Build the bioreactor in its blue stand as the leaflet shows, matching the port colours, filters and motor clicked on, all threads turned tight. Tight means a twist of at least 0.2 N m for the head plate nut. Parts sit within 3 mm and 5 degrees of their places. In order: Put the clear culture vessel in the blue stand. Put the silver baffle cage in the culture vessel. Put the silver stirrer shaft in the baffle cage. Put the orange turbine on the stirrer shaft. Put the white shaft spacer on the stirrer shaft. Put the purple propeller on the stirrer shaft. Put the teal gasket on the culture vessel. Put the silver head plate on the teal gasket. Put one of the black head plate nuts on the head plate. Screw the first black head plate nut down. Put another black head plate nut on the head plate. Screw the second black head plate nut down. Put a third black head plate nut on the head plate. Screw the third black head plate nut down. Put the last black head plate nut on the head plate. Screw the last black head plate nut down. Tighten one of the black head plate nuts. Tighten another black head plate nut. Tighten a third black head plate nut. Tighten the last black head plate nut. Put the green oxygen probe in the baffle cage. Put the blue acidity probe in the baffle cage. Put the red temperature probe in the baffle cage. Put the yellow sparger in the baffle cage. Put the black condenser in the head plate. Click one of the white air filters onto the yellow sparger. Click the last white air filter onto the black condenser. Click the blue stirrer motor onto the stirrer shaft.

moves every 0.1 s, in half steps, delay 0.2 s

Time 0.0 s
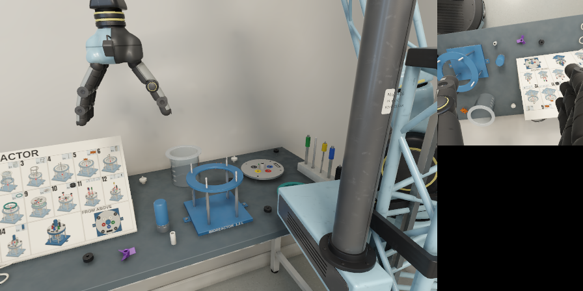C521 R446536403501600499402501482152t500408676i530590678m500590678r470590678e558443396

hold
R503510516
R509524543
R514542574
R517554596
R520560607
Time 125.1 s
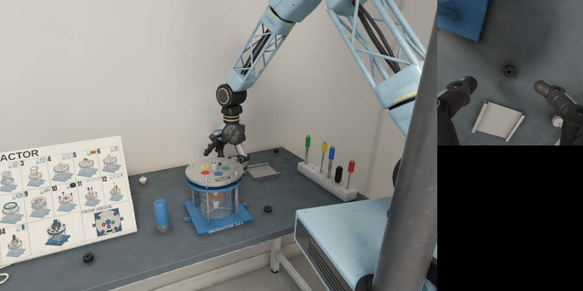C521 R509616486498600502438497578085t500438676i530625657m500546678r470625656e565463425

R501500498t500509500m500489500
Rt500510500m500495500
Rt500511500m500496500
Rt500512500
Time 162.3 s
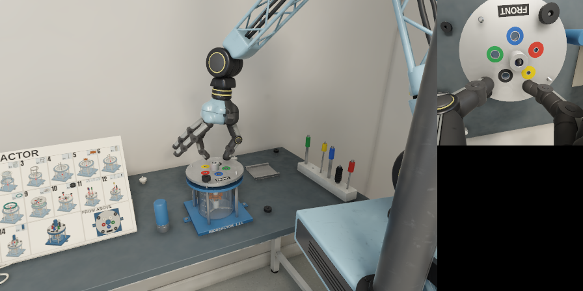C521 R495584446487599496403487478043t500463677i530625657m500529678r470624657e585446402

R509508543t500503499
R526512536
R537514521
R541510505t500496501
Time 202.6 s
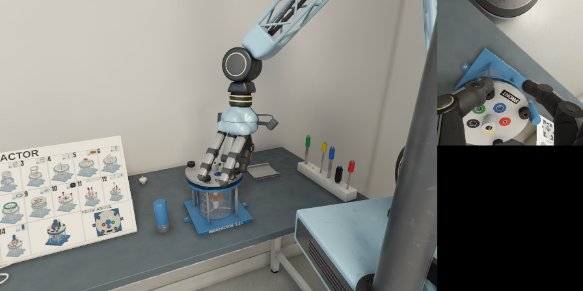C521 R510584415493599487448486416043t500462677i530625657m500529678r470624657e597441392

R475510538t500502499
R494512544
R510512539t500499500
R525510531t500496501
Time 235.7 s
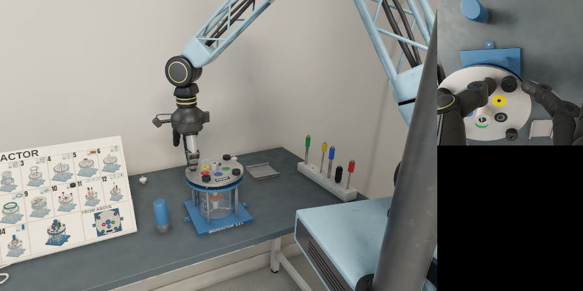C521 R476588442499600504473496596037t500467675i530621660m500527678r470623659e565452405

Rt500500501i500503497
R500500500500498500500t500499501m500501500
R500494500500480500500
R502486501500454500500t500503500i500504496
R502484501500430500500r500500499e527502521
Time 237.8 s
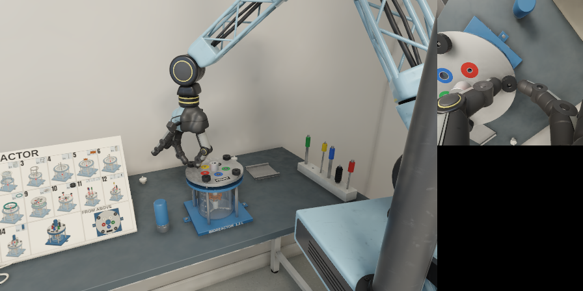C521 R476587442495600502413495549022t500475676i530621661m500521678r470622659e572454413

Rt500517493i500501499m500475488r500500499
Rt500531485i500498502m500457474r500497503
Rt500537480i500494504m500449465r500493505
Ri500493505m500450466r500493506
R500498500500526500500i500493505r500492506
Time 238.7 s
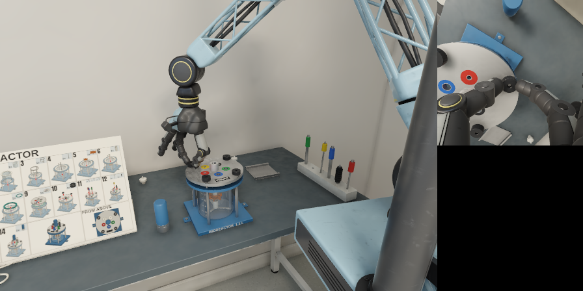C521 R476588442496600503430495571016t500478675i530609669m500518677r470609669e570453411

R500498500500556500500i500492504r500497501
Ri500495502r500496502
R502498501500506500500i500497501r500495503
Ri500496502r500494503
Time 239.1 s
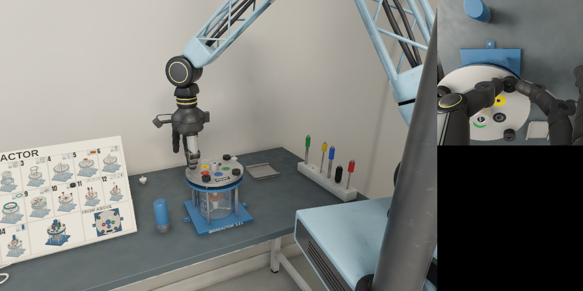C521 R476588442498600504470496595017t500478675i530600674m500518677r470603672e565452405

hold
R500498500500510500500
R500498500500532500500r500498501e494500498
R500498500500556500500
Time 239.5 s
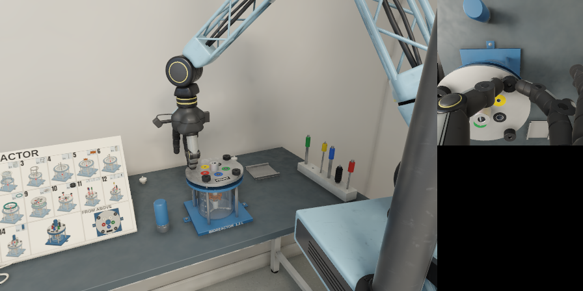C521 R476588442498600504470495595017t500478675i530596676m500518677r470597675e565452405

R500500500500568500500
R502500501500566500500
R509510499499542497500t500526486m500456469r500499500
hold
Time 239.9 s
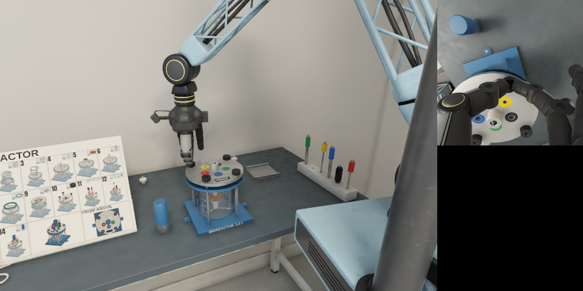C521 R475586442500600505506495600004t500486672i530595677m500513676r470596676e564451403

hold
Rm500455469
Rt500522488i500504498m500461475r500504498
Rt500507497i500515491m500482491r500516492
Rt500490503i500522487m500507501r500522487
R505512497498500499500t500485504i500517489m500515503r500524484
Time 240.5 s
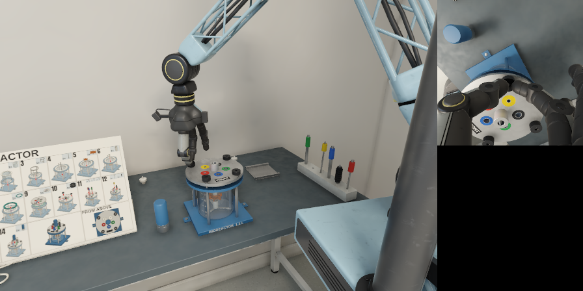C521 R476586443501600505518495598004t500486672i530595676m500513675r470595676e562451401

Rt500482504i500516489m500518503r500517487
Rt500480505i500511491m500517503
Rt500484503m500505501
Rt500496501
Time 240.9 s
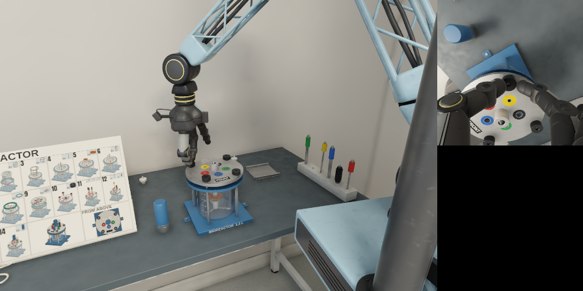C521 R476586442501600504519496598022t500478674i530616664m500523677r470621661e563451401

Ri500504496m500497500
Rt500504500
Rt500504499i500505496
Rt500504499i500505496
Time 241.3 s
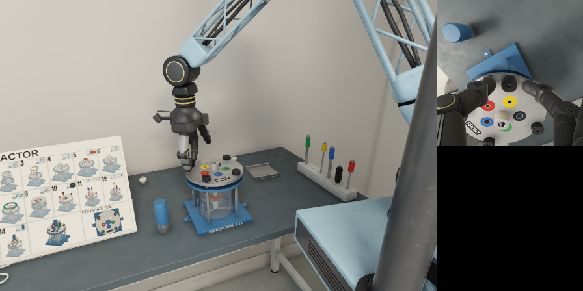C521 R476587442501600504518496598039t500466677i530621660m500528678r470624657e562451402

hold
R503480499500498500500t500501500i500501499m500501500
R503450499500496500500
R505440491500474500500t500499500
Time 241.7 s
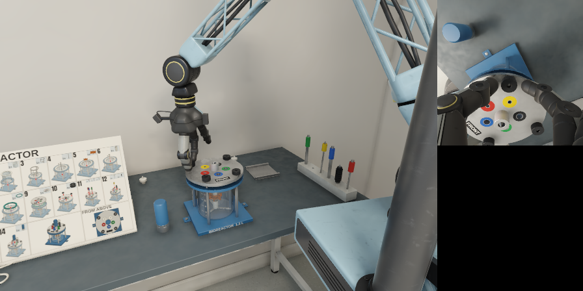C521 R476587442501600504518496598034t500470676i530624657m500528678r470624657e562451402

R510456482500440500500
R512478477500418500500
R514488475500412500500
R515492473500410500500
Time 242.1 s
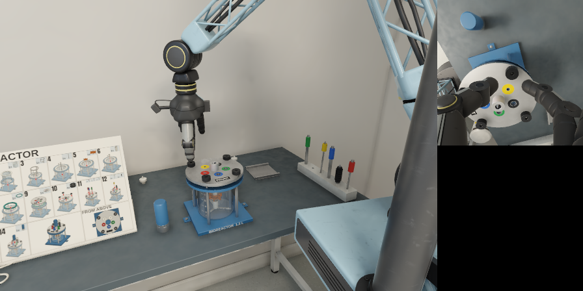C521 R477578440499600505490495599036t500469676i530624658m500528678r470624657e568448398

R515496473500410500500e531496508
R514496475500410500500
R514498475499412497500
R514500475499412497500
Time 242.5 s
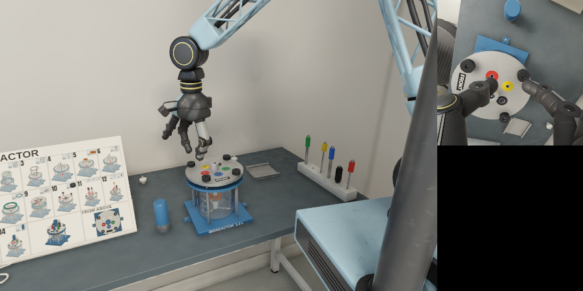C521 R480576435496600503433495574036t500469676i530624658m500529678r470624657e574446398

R513500475500410500500
R514500475499408502500
R515500473500406500500e528506524
R515504473498404499500
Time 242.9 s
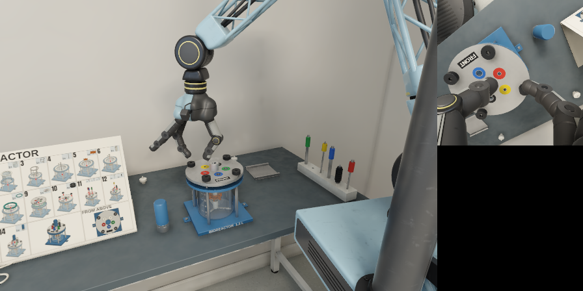C521 R483576429495600501402495519036t500469676i530624658m500529678r470624657e580446399

R515506473498404499500
R516506471498402499500
R516510471500398500500
R516520471500398500500
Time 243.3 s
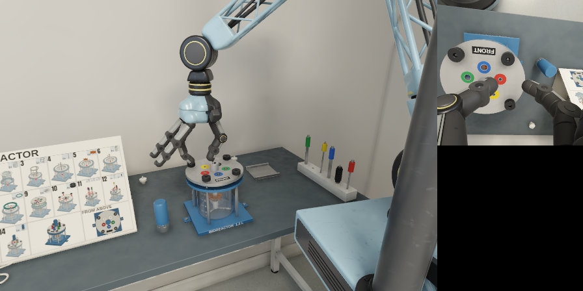C521 R486576424495600497412494453036t500469676i530624658m500529678r470624657e585447405

R513530475500408500500e512532565
R508548484500442500500
R502558494
R501540498
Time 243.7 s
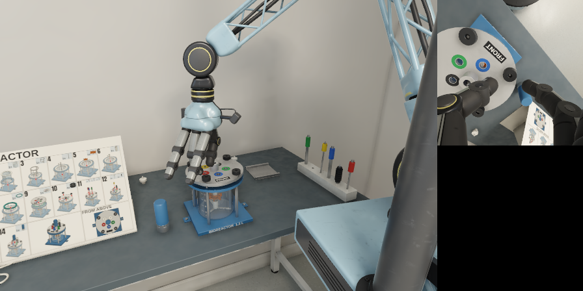C521 R489581418498600495462494408036t500469676i530624658m500529678r470625657e589451415

R501514498
hold
hold
Rt500501501i500501499m500497500
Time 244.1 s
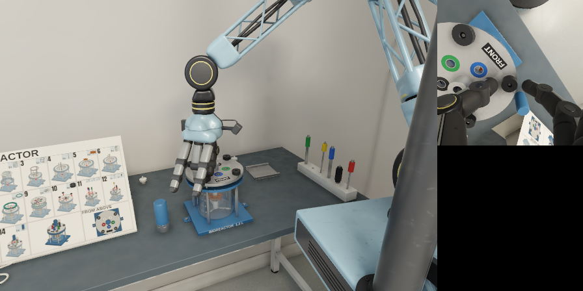C521 R489587418498600495465495406036t500470675i530624658m500529678r470625657e587454420

Rt500504501m500494500
hold
Rt500505500m500494500
Rt500506500m500494500
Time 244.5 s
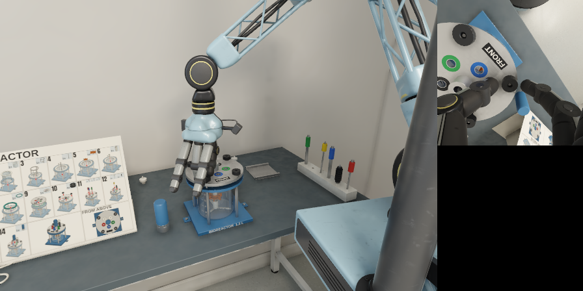C521 R489587418498600495465495406031t500471676i530623659m500525678r470625657e587454420

Rt500506500m500494500
Rt500506500m500499500
Rt500506500m500500499
Rt500506498i500501499m500489496r500499500
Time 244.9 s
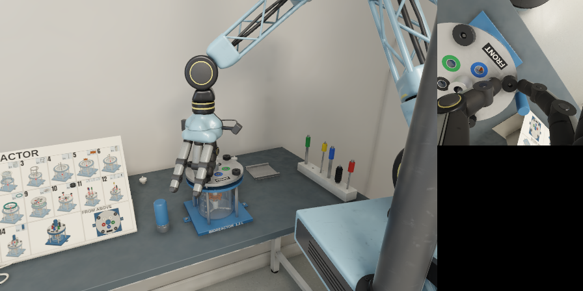C521 R489587418498600495465495406022t500476676i530623659m500521679r470625657e587454420

Rt500513495i500498502m500476490r500496503
Rt500521491i500494505m500464483r500493506
Rt500522490i500491507m500465482r500492506
R500502500498508499500i500491507m500465483r500492506
R500502500498540499500i500494505r500492506
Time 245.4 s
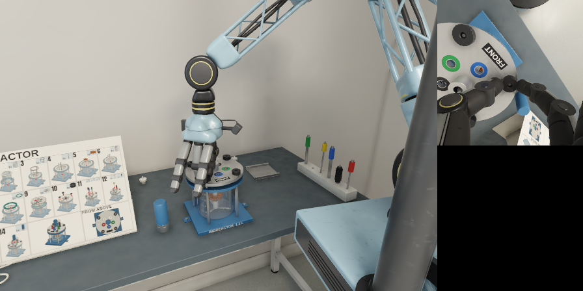C521 R489587418498600495465495406018t500478676i530618663m500519678r470620661e587454420

R502500501498574499500i500497502r500492505
R503500499500592500500r500492505
R500500500500596500500i500498501r500492505
R500500500500596500500i500497502r500492505
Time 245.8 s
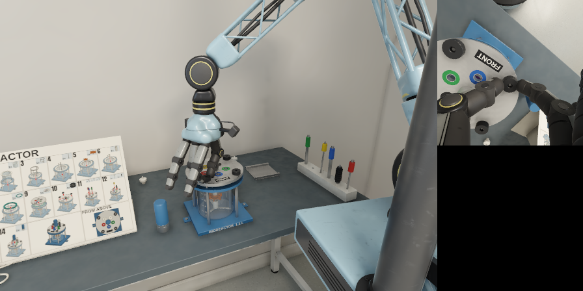C521 R489588418497600495436495423017t500478675i530609669m500519678r470610668e585452415

R500500500500596500500i500497502r500492505
R500500500500594500500i500496502r500491504
R501500498502594501500i500498501r500494503
R500498500502594501500
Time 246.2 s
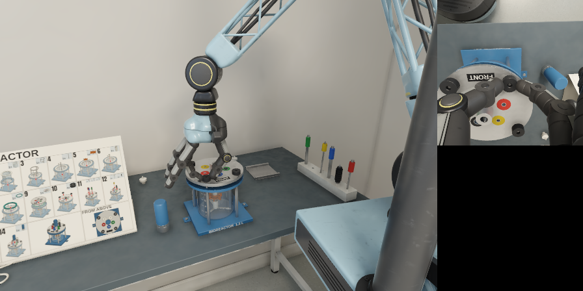C521 R489588418496600498402496480017t500478675i530606671m500518678r470601674e581447403

R501498498499584502500i500497501r500498501
R500498500499552502500
R500498500500522500500
Ri500495502
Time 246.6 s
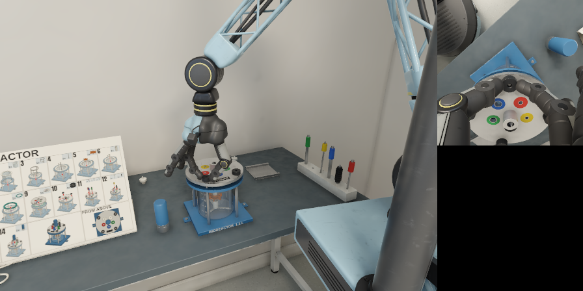C521 R489588418496600501408496539017t500478675i530603673m500519678r470596676e578444394

hold
Rt500515494m500475489
Rt500504499i500502499m500492498
Rt500499500i500504499m500501500
R500500500
hold
Rt500500499m500500499
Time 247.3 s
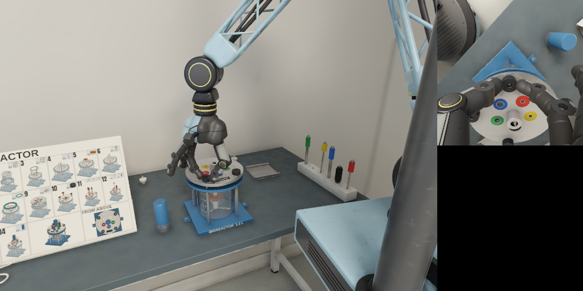C521 R489587418496600501410496543021t500476676i530601674m500520679r470595676e577444393

Rt500497500i500499500m500503500
Rt500493500i500508495m500508500r500511494
Rt500492500i500512492r500517491
Rt500492500i500515490m500505500r500517490
Rt500494500i500514490m500501500r500516489
Rt500495501i500512490r500514489
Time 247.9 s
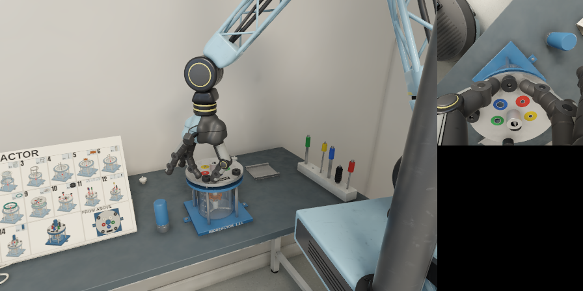C521 R489588418496600501410496543032t500471675i530607670m500526678r470603672e577444393

Ri500509493
Rt500498501r500507495
Rr500504497
Rt500500501
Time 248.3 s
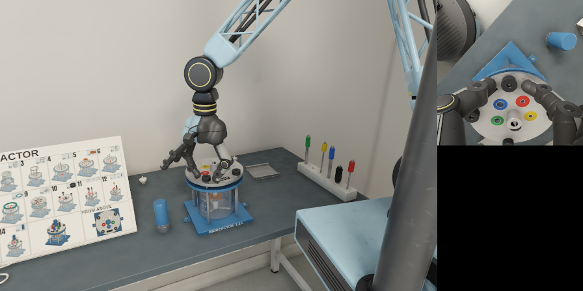C521 R489588418496600501410496543038t500466676i530622659m500528678r470621660e577444393

Rt500501500
R500500500500494500500i500501499m500501500
R500496500500472500500t500503500r500502498
R502490501499450502500t500503500e518502516
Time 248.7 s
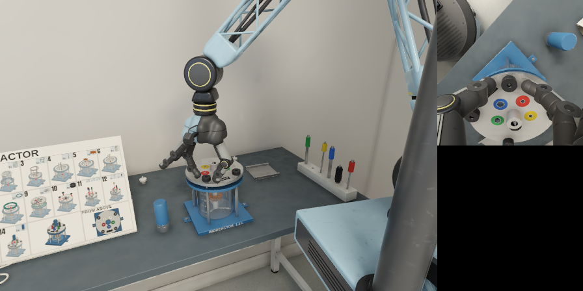C521 R489587418496600501410496543038t500466676i530624658m500528678r470623658e577444393

R502486501499430502500e524504525
R502488501500416500500
R500494500500410500500r500503497
R499498502500408500500
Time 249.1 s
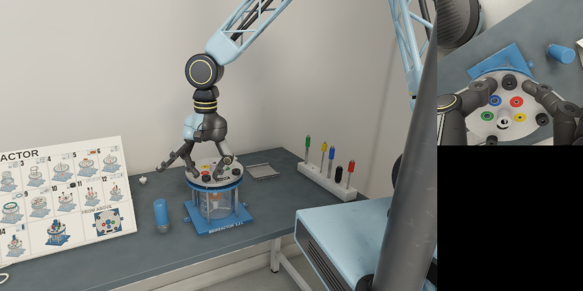C521 R489586418495600500401495513036t500469676i530623658m500528678r470623659e580444396

R501500503500408500500
R499502502500406500500
R498506499500406500500e516528566
R498510499500410500500
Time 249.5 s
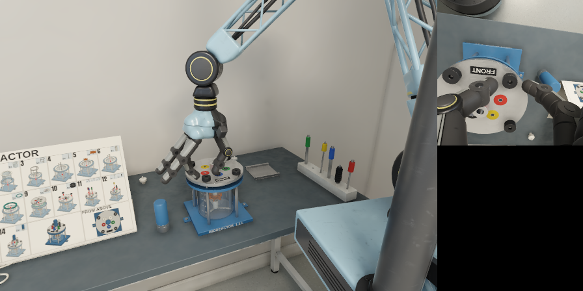C521 R489585418496600497413495450036t500469676i530623658m500528678r470622659e584447404

R500512500500424500500
R501514498500442500500
R501510498500466500500
R500504500
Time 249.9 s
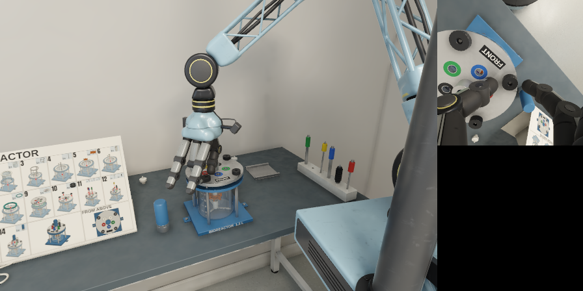C521 R489586418498600495459495409036t500469676i530623658m500528678r470622659e586453417

hold
hold
Rt500501500m500498500r500502498
Rt500505500m500494500
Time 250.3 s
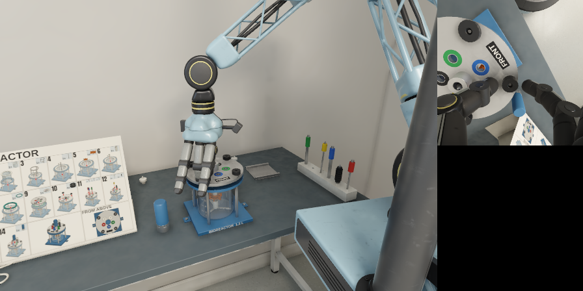C521 R489587418499600495474495404035t500470676i530623658m500528678r470622659e587455420

hold
Rm500494500
Rt500504500m500494500
Rt500504500m500494500
Rt500504500m500499499
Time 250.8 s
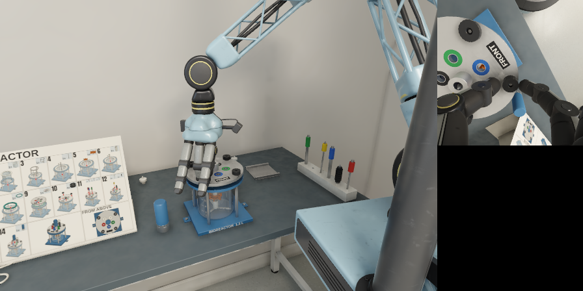C521 R489587418499600495474495404026t500474676i530623658m500523678r470621660e587455420

Rt500504500m500500499
Rt500501500m500496499
Rt500513495i500499501m500475490r500501499
Rt500526488i500496503m500456477r500498502
Rt500535481i500492506m500446464r500494505
R500500500498508499500i500491507r500492506
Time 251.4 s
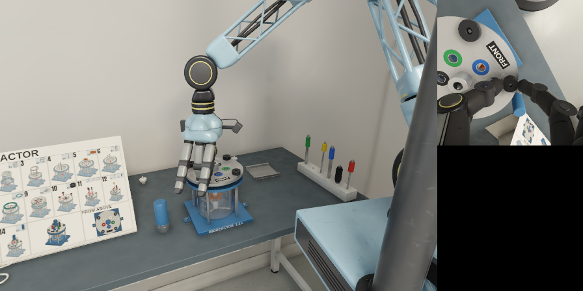C521 R489587418499600495474495404019t500477676i530623658m500520678r470621660e587455420

R500500500498544499500i500492506r500491506
R502500501500582500500i500492505r500493505
R503498499502602501500i500492505r500492505
R500498500500600500500i500492505r500492505
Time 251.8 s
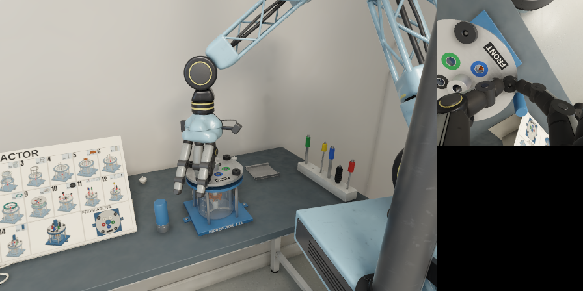C521 R489588418499600494463494407016t500479674i530614666m500518678r470613667e586454418

R500498500500568500500i500492505
R500498500500530500500i500492505r500495503
Ri500493504r500496502
hold
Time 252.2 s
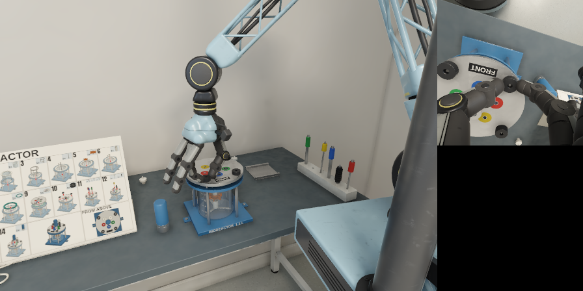C521 R489588418496600496415495447016t500479674i530605671m500518678r470604672e583448406

R500498500500504500500
R500498500500526500500r500497501
R500498500500550500500
R500498500502566501500
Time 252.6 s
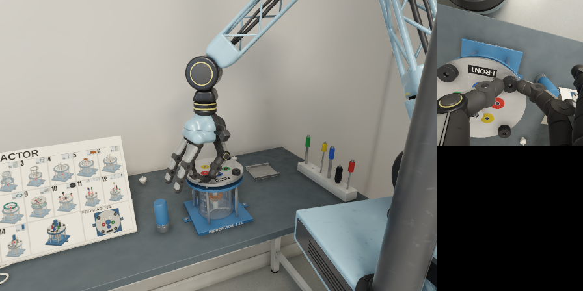C521 R489588418496600496414495449016t500479674i530598675m500519678r470600674e582448406

R500498500502566501500i500499500r500496501
R500498500500546500500
R500498500500522500500
Ri500497501
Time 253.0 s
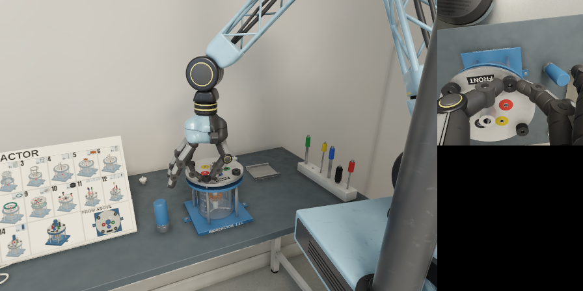C521 R489588418495600499401495484017t500479675i530598675m500519678r470597675e580446400

hold
Rt500528487i500498501m500455474
Rt500511496i500501500m500481493
Rt500499500i500502499m500499500
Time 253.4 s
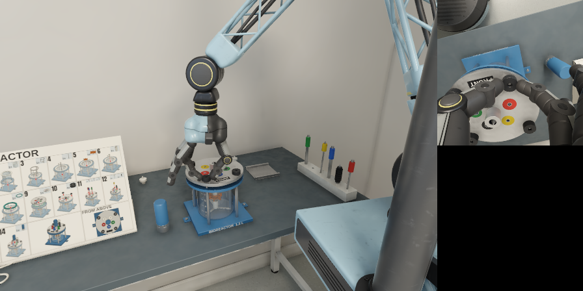C521 R489588418495600499400495493017t500479675i530595676m500519678r470594676e580445399

Rm500501500
hold
Rt500500499m500500499
Rt500498499i500502499m500502499r500502499
Rt500494500i500510495m500507499r500510495
Rt500492501i500518489m500508500r500516491
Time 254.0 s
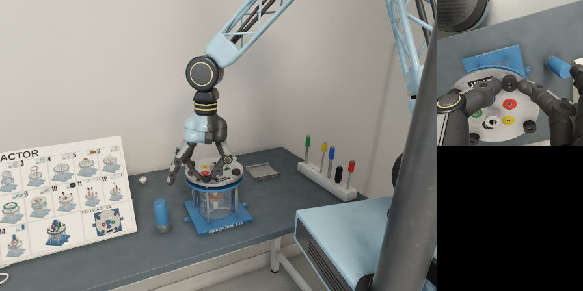C521 R489588418495600499400495494022t500476675i530596675m500521679r470594676e580445398

R500500500i500519488m500505500r500521488
Rt500497501i500517488m500501500r500516490
Rr500511493
Ri500508494r500509493
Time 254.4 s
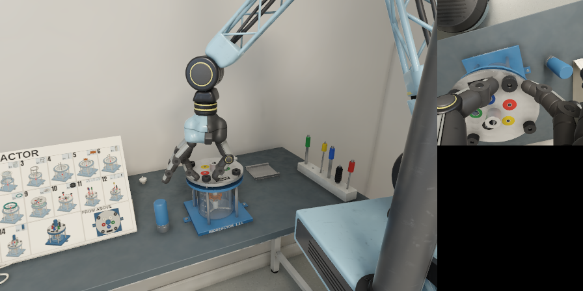C521 R489588418495600499400495494035t500470675i530611667m500528678r470608669e580445398

Rt500500501r500507494
Ri500503498r500505496
R500498500m500501500
R502472501t500499500r500502499
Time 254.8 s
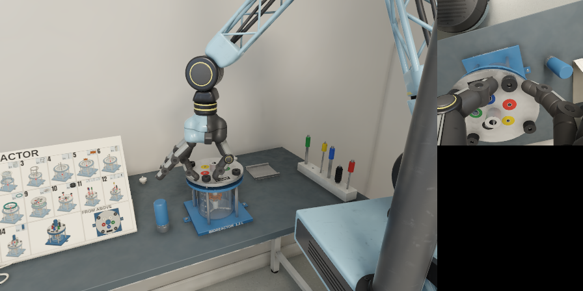C521 R489587418495600499400495494035t500469676i530624658m500528678r470622659e580445398

R504444508500502500500i500501499
R520438542500510500500i500502498
R537456586500518500500t500501500e535494495
R549478615500524500500
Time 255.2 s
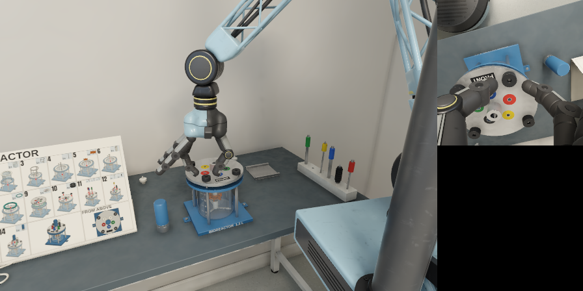C521 R489582418495600499400495494036t500469676i530623659m500529678r470625657e582443395

R554494619500526500500t500501500
R551514614500524500500
R546532605500522500500
R531552571500514500500
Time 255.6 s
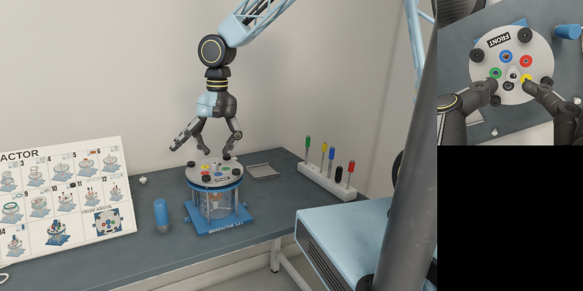C521 R498576438495600500401495509036t500470676i530623659m500529678r470624658e588443396

R512560527
R499546502
R499520497503500499500
hold
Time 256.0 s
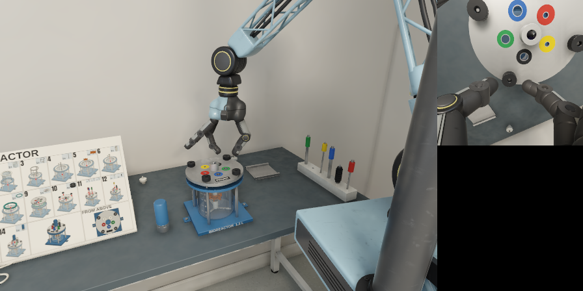C521 R505585453495600499402495520036t500470676i530623659m500529678r470624658e589447406

Rt500499500
Rt500501500i500502498m500499500
Rt500505500m500495500
Rt500504500
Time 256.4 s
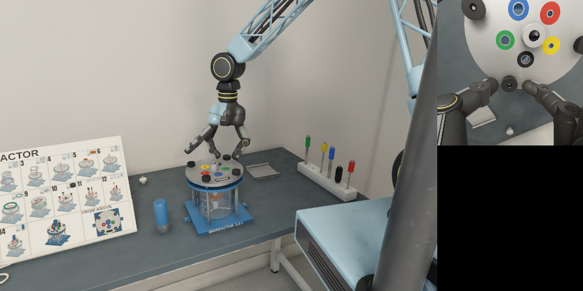C521 R504588453496600500402496520035t500470676i530623659m500529678r470624658e587448407

Rt500504500m500495500
Rt500504500m500495500
Rt500504500m500495500
Rt500504500m500495500
